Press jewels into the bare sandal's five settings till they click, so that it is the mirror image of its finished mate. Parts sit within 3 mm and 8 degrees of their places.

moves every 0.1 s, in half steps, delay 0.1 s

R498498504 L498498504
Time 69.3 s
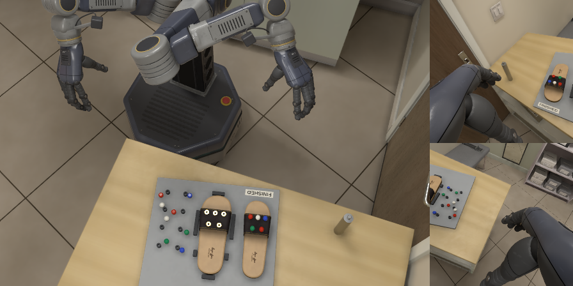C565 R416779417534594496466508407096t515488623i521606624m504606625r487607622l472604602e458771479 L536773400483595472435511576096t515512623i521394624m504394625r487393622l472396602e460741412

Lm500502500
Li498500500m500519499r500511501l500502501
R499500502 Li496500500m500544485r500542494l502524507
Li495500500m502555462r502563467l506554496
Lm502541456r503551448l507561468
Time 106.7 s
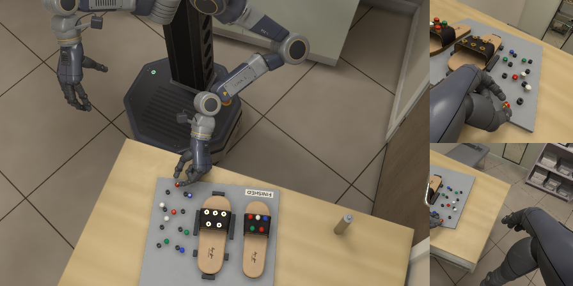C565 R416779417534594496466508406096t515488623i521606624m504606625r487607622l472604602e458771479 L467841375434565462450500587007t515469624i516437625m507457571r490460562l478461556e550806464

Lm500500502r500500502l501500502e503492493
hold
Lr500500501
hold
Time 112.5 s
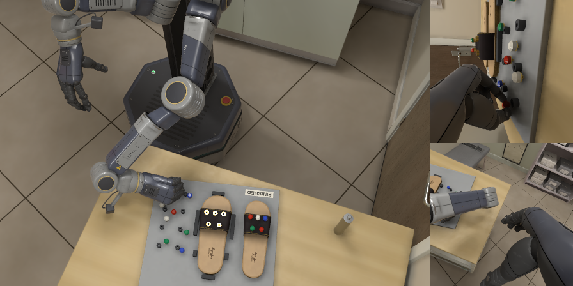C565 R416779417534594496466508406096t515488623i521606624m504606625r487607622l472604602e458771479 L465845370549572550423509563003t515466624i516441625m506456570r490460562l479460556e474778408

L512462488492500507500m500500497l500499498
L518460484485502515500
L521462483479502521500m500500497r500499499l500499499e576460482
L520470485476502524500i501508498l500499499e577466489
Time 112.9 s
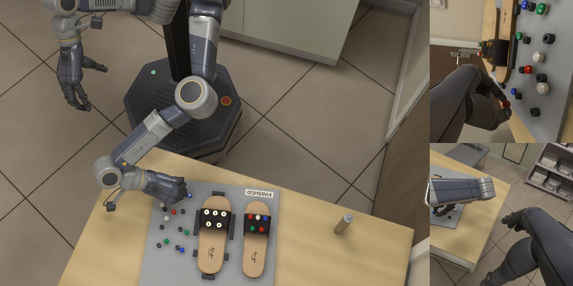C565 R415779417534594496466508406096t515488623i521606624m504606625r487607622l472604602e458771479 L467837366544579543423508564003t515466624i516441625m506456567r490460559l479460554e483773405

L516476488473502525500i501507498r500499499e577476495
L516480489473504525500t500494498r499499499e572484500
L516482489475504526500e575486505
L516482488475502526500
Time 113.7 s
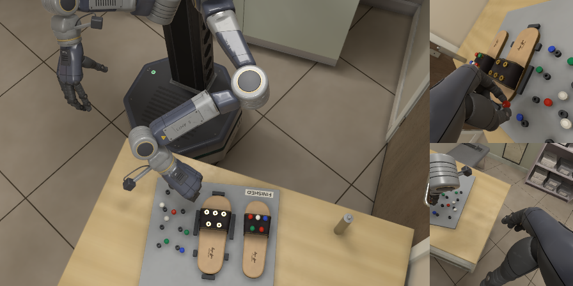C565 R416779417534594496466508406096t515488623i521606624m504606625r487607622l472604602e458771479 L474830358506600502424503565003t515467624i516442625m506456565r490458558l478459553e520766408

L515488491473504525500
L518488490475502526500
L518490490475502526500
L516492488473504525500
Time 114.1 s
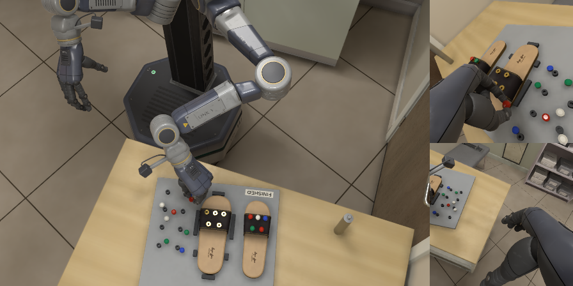C565 R416779417534594496466508406096t515488623i521606624m504606625r487607622l472604602e458771479 L477828355486598483425501566003t515467624i516442625m506456565r490458558l478459553e534767415

L516492488474504523500e554518542
L518494488474502523500e550520544
L519494487473502525500e545524546
L518494484473502525500e543532550
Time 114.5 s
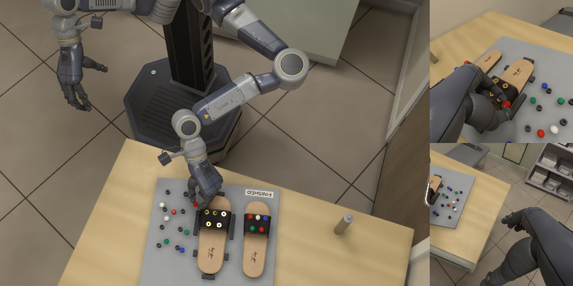C565 R416779417534594496466508406096t515488623i521606624m504606625r487607622l472604602e458770479 L481826351468588464426501568003t515467624i516442625m506456565r490458558l478459553e545772425

L522496481473504525500e538536552
L523500478475504526500e532536551
L527506470479502521500t501492498
L530512467485500513500t501491498i501508498m500499499r500499499l500500499
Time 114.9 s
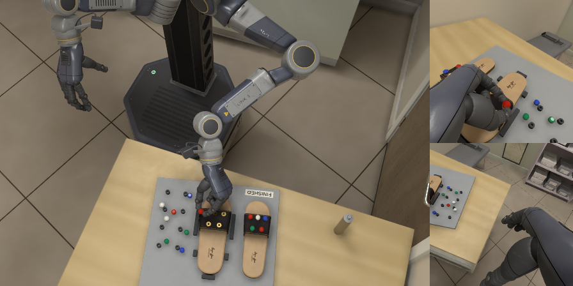C565 R416779417534594496466508406096t515488623i521606624m504606625r487607622l472604602e458771479 L485826344452573451428500569003t515467624i516442625m506456565r490458558l478459553e552779435

L521520477492500507500t501492498i501507498
L511524490t501493498i501506498
L503516499m500500501l501500500
hold
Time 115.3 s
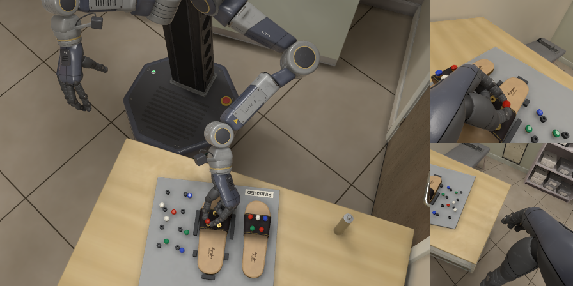C565 R416779417534594496466508407096t515488623i521606624m504606625r487607622l472604602e458771479 L489830340450569448428499569003t515466624i516441625m506455564r490458557l478459552e552784438

L499498502
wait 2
L499502502
L498508499
L497510501e497500497
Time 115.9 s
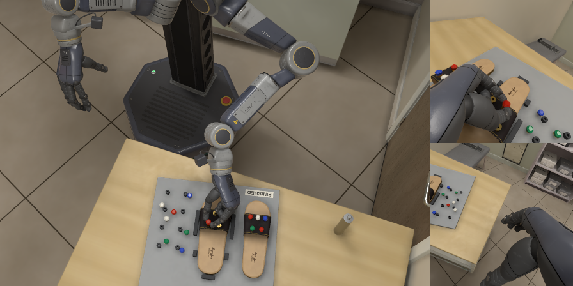C565 R416779417534594496466508407096t515488623i521606624m504606625r487607622l472604602e458771479 L489831340450569448428500569003t515466624i516441625m506455565r490458557l479459552e551784438

L499508502
L502504501
L501506503
hold
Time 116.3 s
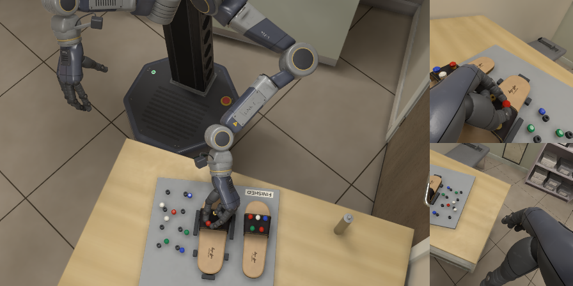C565 R416779417534594496466508406096t515488623i521606624m504606625r487607622l472604602e458771479 L489833340450569448428499569003t515466624i516441625m506455565r490458557l479459552e551785438

Li501507498
Li501506498
hold
Lt500495499i501505499
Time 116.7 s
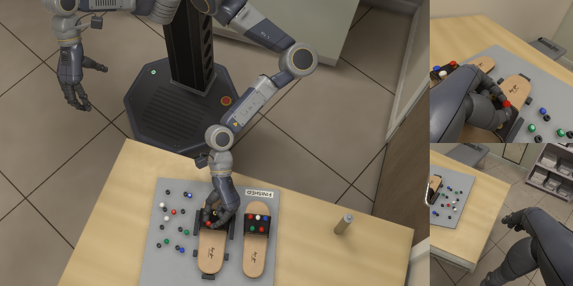C565 R416779417534594496466508407096t515488623i521606624m504606625r487607622l472604602e458771479 L489834340450569448428500569003t515466624i516441625m506455565r490458557l479459552e551785438

Lt500498500i500502500
L499498502t500501500i500499500
Lt500502500i499498500
Lt500503500i499497500
Lt500504500i499496500
hold
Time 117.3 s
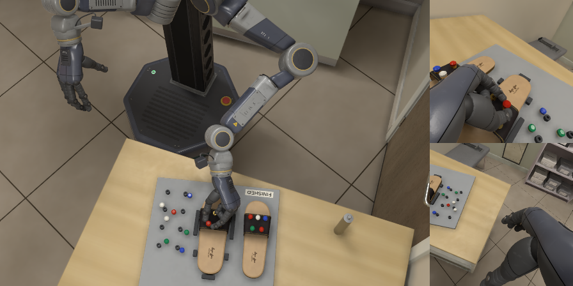C565 R416779417534594496466508407096t515488623i521606624m504606625r487607622l472604602e458771479 L489834340450569448428499569006t515469624i516439626m506455565r490458557l479459552e551785438

L498496504
hold
Li500499500m500500502r500500502l500501502
Li500499500m500501505r500502503l500500503
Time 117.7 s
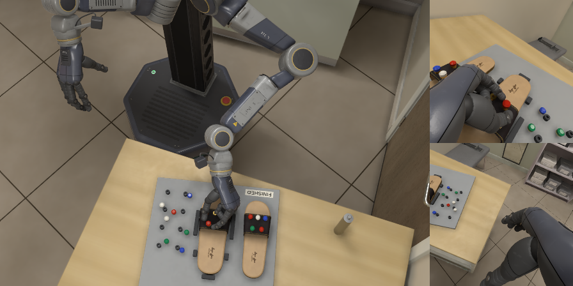C565 R416779417534594496466508407096t515488623i521606624m504606625r487607622l472604602e458771479 L489833340450569448428499569011t515472624i515436626m506455565r490458557l479459552e551785438

L499496502i500499500m500500504r500502504l500501503
L499494502m500500502r500501503l500500503
L497484503m500500502l500501502
L491476505m500500502r500500502l500500502
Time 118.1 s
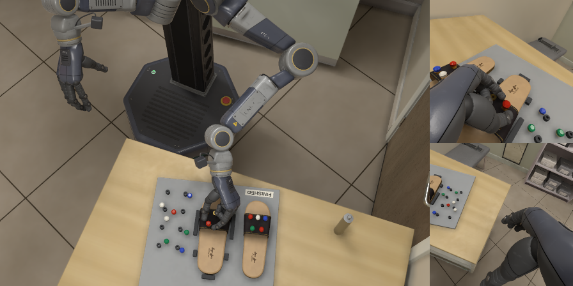C565 R416779417534594496466508407096t515488623i521606624m504606625r487607622l472604602e458771479 L489833340450569448428499569012t515472624i515435626m506456570r490459561l478460555e551785438

L477470512501498498500m500500502r500500502
L459474519502496496500m500500502r500500502l500500502e485490474
L438492525504492495500m500500502r500500502e465500456
L423510529508486493500r500500502l501500501e444516444
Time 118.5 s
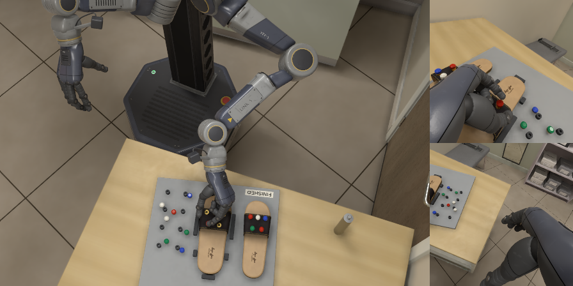C565 R416779417534594496466508406096t515488623i521606624m504606625r487607622l472604602e458771479 L484828342452570448427500568011t515472624i515435626m506456572r490459564l478460558e550783435

L420524532510484492500m500500502l501501501e428526441
L423534529510484492500e421528447
L437536522508486493500e428524459
L452534518504490495500e442522474
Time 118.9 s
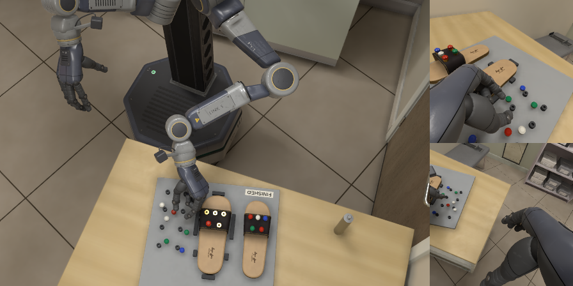C565 R415779417534594496465508407096t515488623i521606624m504606625r487607622l472604602e458771479 L465834349463577449419500559011t515472624i515435626m507456574r490459566l479461559e531789421

L468528512503496497500e463516485
L480520504e479510493
L490512502500500500500e490506498
hold
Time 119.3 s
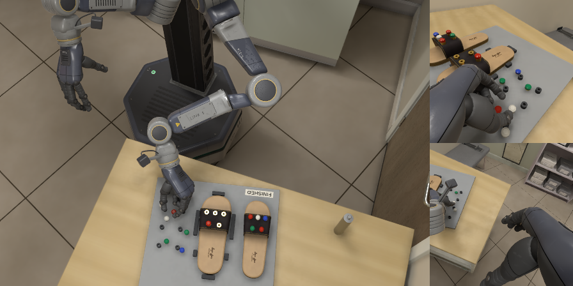C565 R416779417534594496466508407096t515488623i521606624m504606625r487607622l472604602e458771479 L460840350466579449417500556011t515472624i515435626m507456574r490459566l479461559e526791419

hold
hold
L496502498
L494508493
L493512492
